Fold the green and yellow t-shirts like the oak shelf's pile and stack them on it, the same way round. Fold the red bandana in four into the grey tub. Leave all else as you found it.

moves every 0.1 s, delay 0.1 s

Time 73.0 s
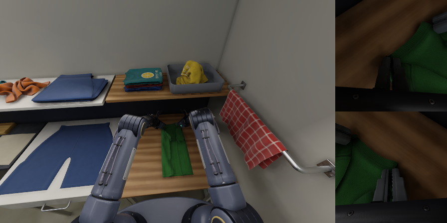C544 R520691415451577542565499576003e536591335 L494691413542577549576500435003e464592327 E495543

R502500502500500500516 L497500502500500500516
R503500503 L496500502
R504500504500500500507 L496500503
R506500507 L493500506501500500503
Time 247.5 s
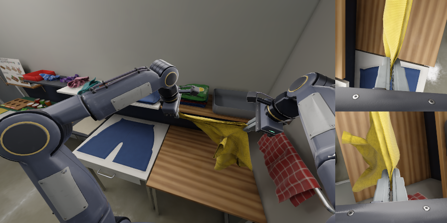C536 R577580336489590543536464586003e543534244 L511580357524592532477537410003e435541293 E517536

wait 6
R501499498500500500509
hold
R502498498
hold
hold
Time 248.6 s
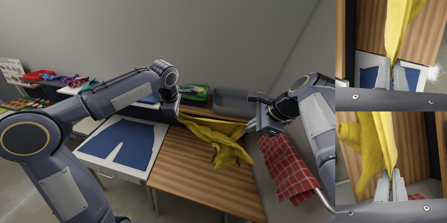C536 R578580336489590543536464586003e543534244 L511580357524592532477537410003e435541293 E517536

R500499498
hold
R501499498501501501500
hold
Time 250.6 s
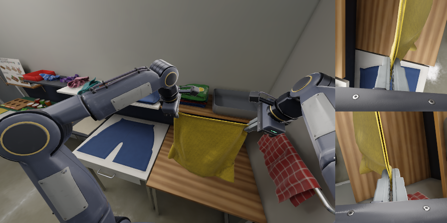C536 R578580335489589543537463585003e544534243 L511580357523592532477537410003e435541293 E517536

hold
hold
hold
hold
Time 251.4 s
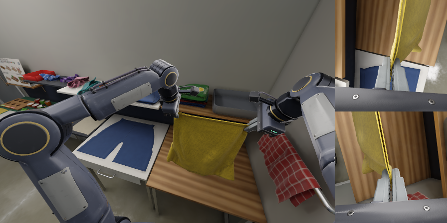C536 R578580335489589543537463585003e544534243 L511580357523592532477537410003e435541293 E517536

hold
hold
hold
hold
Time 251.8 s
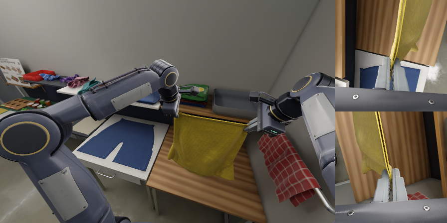C536 R578580335489589543537463585003e544534243 L511580357523592532477537410003e435541293 E517536

hold
hold
hold
hold
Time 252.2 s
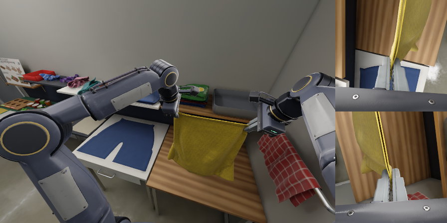C536 R578580335489589543537463585003e544534243 L511580357523592532477537410003e435541293 E517536

hold
hold
hold
hold
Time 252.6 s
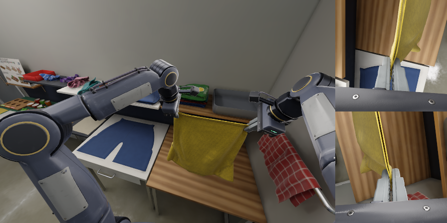C536 R578580335489589543537463585003e544534243 L511580357523592532477537410003e435541293 E517536

hold
hold
hold
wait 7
R496501496497499498490 L495501496498500499500
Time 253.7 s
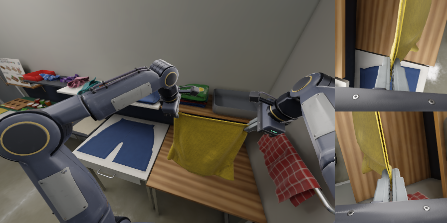C536 R578580335489589543537463585003e544534243 L511580357523592532477537410003e435541293 E517536

R492502494494499497500 L490502494495501499500
R489503493493499496500 L487502493494501499500
R490503493494499496500 L488502493495501499500
R493502494
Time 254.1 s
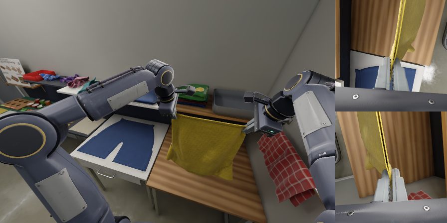C536 R575581334492592537535468588002e541534245 L508581355525593527477533408003e434541291 E517536

L498499497499500500500
R501499498499500500500
R501499499
hold
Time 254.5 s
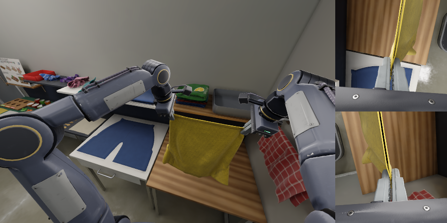C536 R574582333494594535534469589002e539535245 L506581354525594525476531408003e433541290 E517536

hold
hold
hold
hold
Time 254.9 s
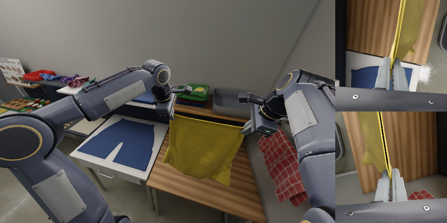C536 R574582333494594534534470589002e539535245 L506581354525594524476530408003e433541290 E517536

B494500500
B480500500
L499499496 B464500500
B453501500
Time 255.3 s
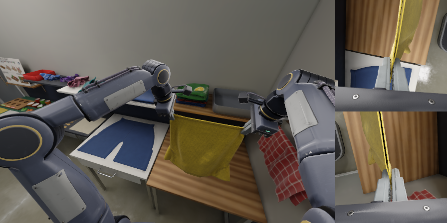C536 R574582332494594533534471589002e539534243 L506582354525594524476530408003e432541288 E517536

B451501501
B456500501
R501501503500500500500 B472500500
hold
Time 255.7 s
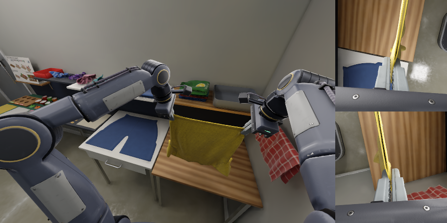C535 R574581333494594534534470589002e540535246 L506581354525593525477531408003e433541291 E517536

hold
hold
hold
hold
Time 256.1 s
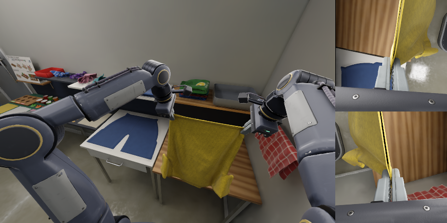C536 R574582333494594534534470589002e539535244 L506582354525594524476530408003e433541289 E517536

hold
hold
hold
R499501496 L499500496
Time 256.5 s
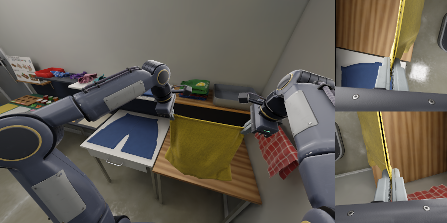C535 R574582333494594534534470589002e539535245 L506582354525594525476531408003e433541290 E517536

R494507480497499501500 L495506480497501501500
R489514463494499502500 L490514464494501502500
R488519457493499503500e494499474 L488519457492501503500
R489522460492498502500e492501480 L488521461492502503500
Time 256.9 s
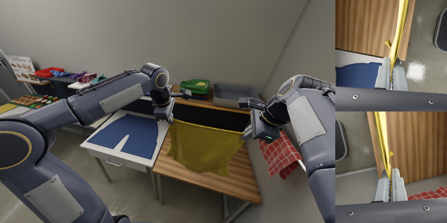C536 R571585326492595530534474590002e539534239 L504585347524595520475526407003e432539283 E517536

R492524471491498502500e495501490 L491524472492502502500
R494526480492499502500e499500498 L494526480492501502500
R497528488493499502500e501500504 L497528488493501502500
R498530492494499502500e502500508 L498530493494501502500
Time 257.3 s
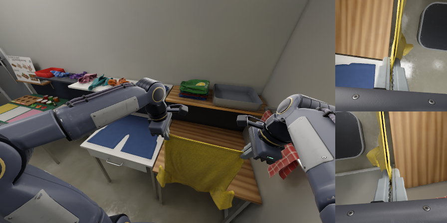C535 R568595314489597520533485593002e537534234 L500595335521597509473515405003e431538276 E517536

R499533495495499502500e503500511 L499533495495501502500
R499534496496499502500e503500513 L499534496495501502500
R499536496495499502500e503500516 L499536496495501501500
R499539496495499501500e503501520 L499539497495501501500
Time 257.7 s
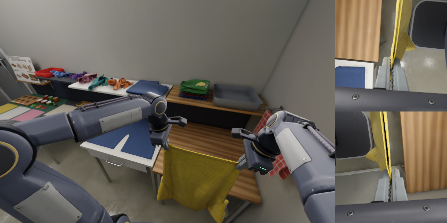C535 R567608311486598512531493595002e538534238 L500608333518598501471507405003e431539281 E517536

R500541497495499501500e503502523 L499541497496501502500
R500542498496499502500e503503527 L499543497496501502500
R500545498496499502500e502505532 L500545497495501502500
R500544498496499501500e502507534 L500544498495501501500
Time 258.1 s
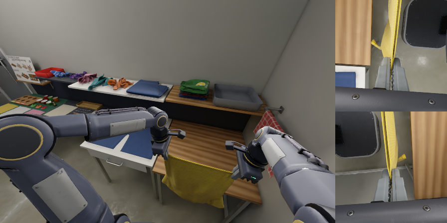C536 R567623311484599505530500595002e539535247 L499623332516599495470500405003e431542291 E517536

R500528498497500501500 L500528499
R500510498 L500510499
hold
hold
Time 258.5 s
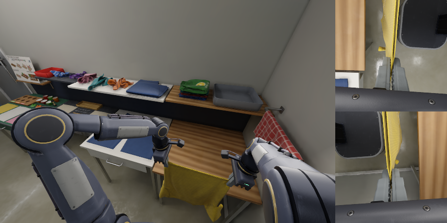C536 R567638310482598500530505595002e540537256 L499638331515598490469495405003e431546299 E517536

hold
hold
R500499500 L500499500
hold
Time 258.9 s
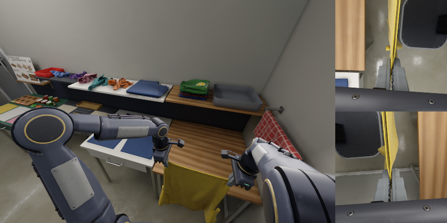C536 R567638310482598500529505595002e540537257 L499638332515598490469495405003e431546300 E517536

hold
hold
R500500499 L500500499
R500505499e499506501 L500504499e500506501
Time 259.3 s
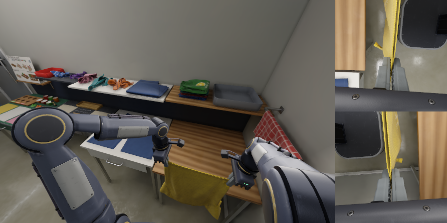C536 R567638310482598500529505595002e540537257 L499638332515598490469495405003e431546300 E517536

R500511499e499513501 L500511499e500513501
R500518499e499520500 L500518499e500520501
R500523499e500522501 L500523499e501523502
R500527499e501523503 L500526499e501524504
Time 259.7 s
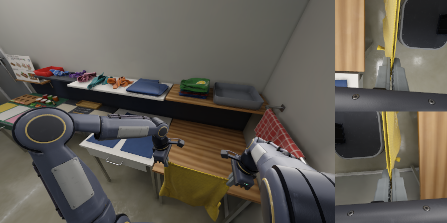C536 R567638311482598500530505595002e540537257 L499638332515598490469495405003e431546300 E517536

R501525499e501522502 L500525499e501523503
R500521499e500521500 L500521499e501522501
R500522498e500522500 L500522498e501522501
R500521499e500522501 L500521499e500522501
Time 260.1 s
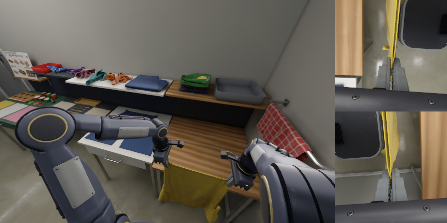C536 R567640311482598500530505595002e540539258 L499640332515598490469495405003e431547301 E517536

R500520499e500522500 L500520499e500522501
R500520499e499522499 L500520499e500522500
R500520499e500522499 L500520499e500522500
R500521499e500522500 L500521499e501522501
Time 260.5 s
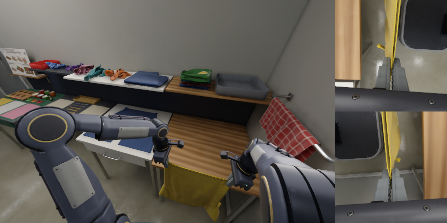C536 R567640310482598500530505595002e540539258 L499640332515598490469495405003e431547301 E517536

R500520499e500521500 L500520499e500522501
R500520499e499522500 L500519499e500522500
R500514499e499521497 L500514499e500520497
R500507499e499513497 L500507499e500512498
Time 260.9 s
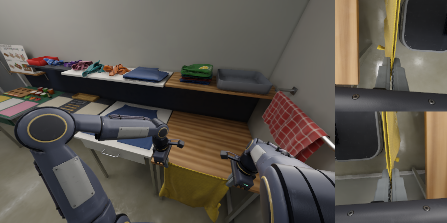C536 R567639311482598500530505595002e540537258 L499639332515598490469495405003e431546301 E517536

hold
R501500499
hold
hold
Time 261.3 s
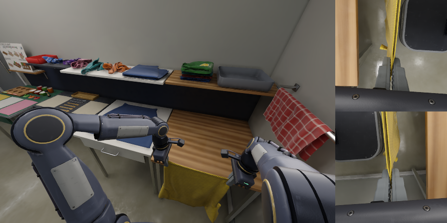C536 R567638311482598500529505595002e540537257 L499638332515598490469495405003e431546300 E517536

hold
E491506
E470523
E445542
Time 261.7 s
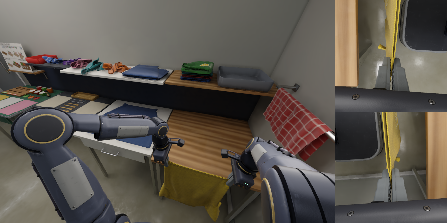C536 R566638311482598500529505596002e539537257 L499638332515598490469495405003e431546300 E517536

E431553
E440546
hold
hold
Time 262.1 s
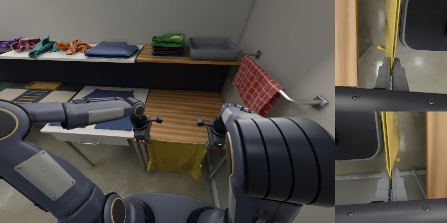C546 R545634327482598496506505600002e531533268 L474634331517598494492495400003e416542284 E503546

hold
hold
hold
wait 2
R500507509501500500500 L501507509
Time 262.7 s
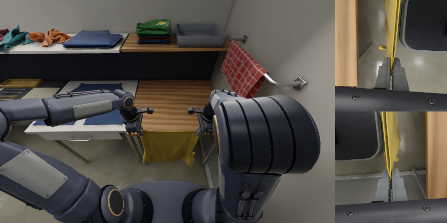C549 R539633330482598495500505600002e529532271 L468633330518598495498495400003e413541279 E500549

R501514519 L501515519501500500500
R501518526501500500500 L500519526
R501517526502500500500 L500518526502499501500
R500516525503500500500e493513527 L501516525
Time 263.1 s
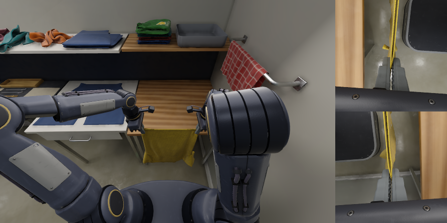C549 R539637335483598495500505600002e528535279 L468637336518598495498496400003e412545287 E500549

R500515526e492514527 L501515526502499500500
R500514526502501500500e494515526 L500514526502500500500
R501513526502501500500 L500514526502500500500
R501513527502500500500 L500513526502500500500
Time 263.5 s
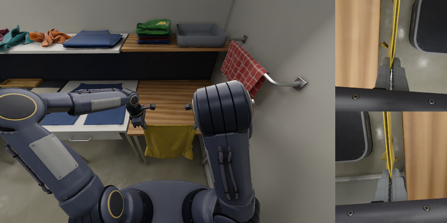C549 R539644346483598498500502600002e525541290 L468644347517598498499498400003e413551297 E500549

R501512527503500500500 L500512526502499500500
R501512527 L500511527503499500500
R501511528503501500500e497517522 L501511528503500500500
R500511528503501500500 L500511529503500500500
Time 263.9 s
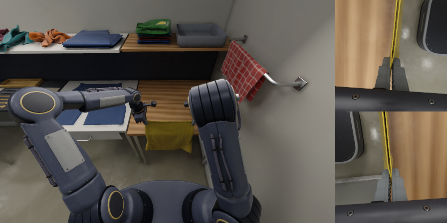C549 R539649358483599501500499600002e525546299 L468650358517599500500500400003e414557305 E500549

R500510528503500500500 L500510529503499500500
R501509529503500500500 L500509529503499500500
R501508530 L501508529503500500500
R500506529503501500500e500519518 L500507529503500500500
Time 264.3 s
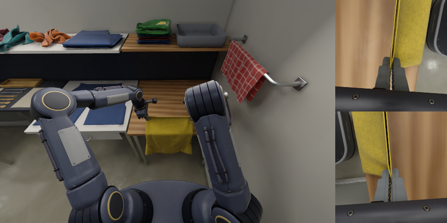C549 R539655372483598505501495600002e525554308 L468655372517598504501504400003e416563312 E500549

R500505529504501500500e500518516 L500506529503499500500
R500505530505501500500e502518516 L500505530504499500500
R501505530505501500500e504518516 L501504530505499500500
R501504531505501500500e504518516 L500504531505499500500
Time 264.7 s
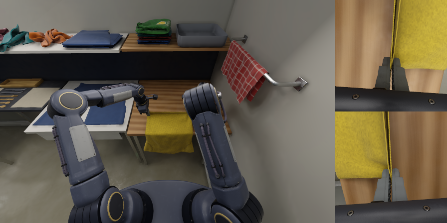C549 R539657384483598509502491600002e526561314 L468658384518598508501508400003e419569318 E500549

R500503531504501500500e505519516 L500504531505499500500
R500503532505500501500e506520516 L500503531505499500500
R500503531505500501500 L501503531505499500500
R501501531505501500500 L500502531505499501500
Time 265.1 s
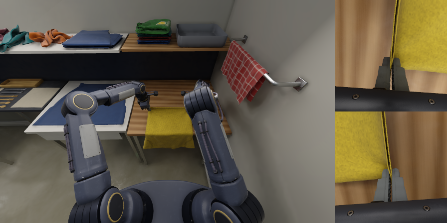C549 R539660397483597515503485599002e528568321 L468660397517597515502515401003e423576324 E500549

R501501529504501500500 L500501529504499501500
R501500519503501500500 L501499519503500500500
hold
L500498499
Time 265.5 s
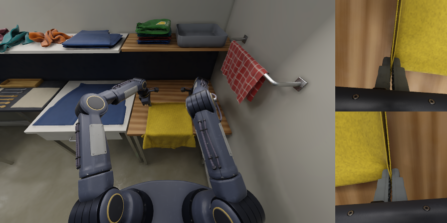C549 R539661409483597520504480598002e531576325 L468661409517597520503519402003e428582328 E500549

hold
hold
hold
B501500500
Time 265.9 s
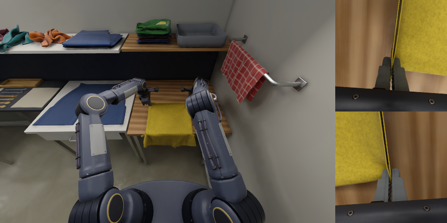C549 R539660409483596521504480598002e531575325 L468661409517596520503520402003e428582328 E500549

B510500500
B524500500
B539500500
R500502502500500500500 B547500500
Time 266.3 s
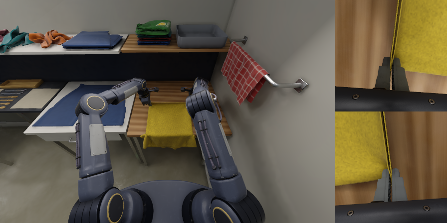C549 R539660410483596521504479598002e531576327 L468660410517596521503520402003e428582330 E500549

B549500500
B543500500
B532500500
B515500500
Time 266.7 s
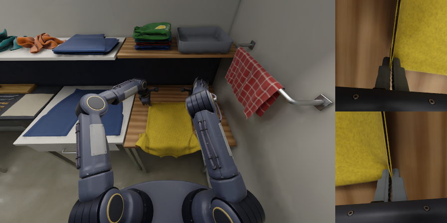C549 R539661409483596521504480598002e530575325 L469661409517596520503520402003e428582327 E500549

L500497497
hold
hold
hold
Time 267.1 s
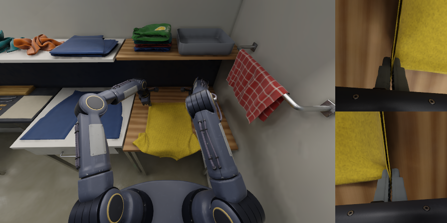C549 R539660409483596521504479598002e530575325 L468660409517596520503520402003e427582328 E500549

hold
hold
hold
hold
hold
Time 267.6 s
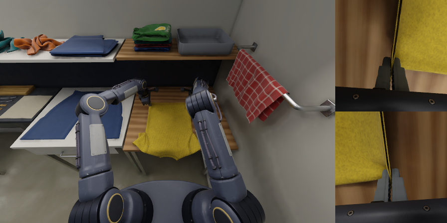C549 R539660409483596521504479598002e530575325 L468661409517596520503520402003e428582328 E500549

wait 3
R499499499 L499499498 B500501499
R497499499500499500500 L497499497500499500500 B501502496
R495499499 L495499496 B502503494
R494500499500498500500 L494500495500498500500 B502504492
R493500499500498500500 L493500493500498500500 B503505490
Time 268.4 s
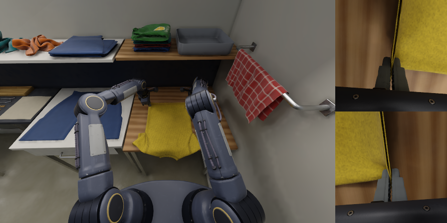C549 R538660409483596521503480598002e530575325 L467661408517596520504520402003e427582328 E500549

R492499498500497500500 L491499492500497500500 B504506487
R490499499501497500500 L490499492500497500500 B504507485
R489499499501497500500 L489499490500497500500 B504508483
R487499498500497500500 L487499489500496500500 B505509482
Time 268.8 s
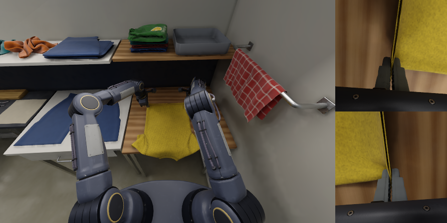C549 R535660409483596520499479598002e529576325 L464661406516596521508520402003e424579325 E500549

R486499498500496500500 L486498488500496500500 B506510480
R485499498500495500500 L487499487500496500500 B506511479
R484498497500495501500 L486499486500496500500 B506511478
R484499496500496501500 L485499486500495500500 B506511477
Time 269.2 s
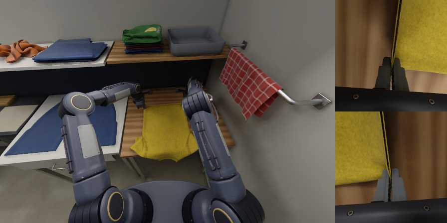C549 R529660408482596519494480598002e527576324 L458661401515596522513520403003e419575322 E500549

R484500497500496500500 L485499486500495500500 B507512476
R484500497501495500500 L485499484500495500500 B507512475
R483499496501494500500e490504499 L485499483500495500500 B507513475
R483499495500495500500e491504498 L485499483500495500500 B507512475
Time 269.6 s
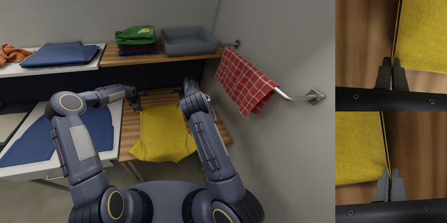C549 R522660408480596518488479597002e525576324 L452661395514596523520520404003e415571317 E500549

R483499495500495500500e493503499 L486499484500495501500 B507512475
R484499495500495500500 L487499484500495501500 B507512475
R485499495500495500500 L488499484500495500500 B507512476
R484499495500496500500 L487499483500495500500 B507512477
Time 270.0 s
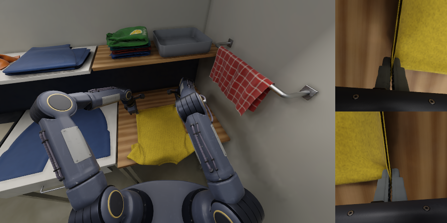C549 R516660406479596516481479596002e521576323 L447661390512597523526520405003e412566313 E500549

R486499495500496500500 L489499484500496500500 B506511478
R487499494500496500500 L490499485500496500500 B506510479
R488499494501496501500 L490499486500496500500 B506509481
R489499495501496501500 L492499487500497500500 B505509482
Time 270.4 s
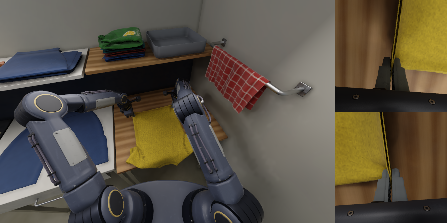C549 R509660404478596515474480595002e519576322 L441661383510596524533520408003e410562307 E500549

R490499496500497500500 L492499488500497500500 B504508483
R491499496500497500500 L494499489500497500500 B504507485
R493499496 L495499490500497500500 B504506488
R495500497500498500500 L496499492 B503506490
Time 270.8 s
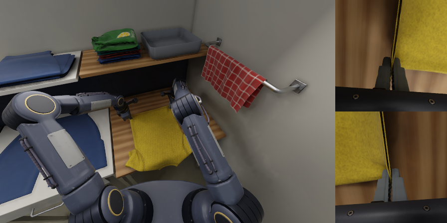C549 R504660403477596514470479593002e518576321 L438661378509596525537520409003e409559304 E500549

R495499497500498500500 L497499493500499500500 B502504492
R497499497 L498499495500499500500 B501503494
R499499498 L499499497 B501502496
hold
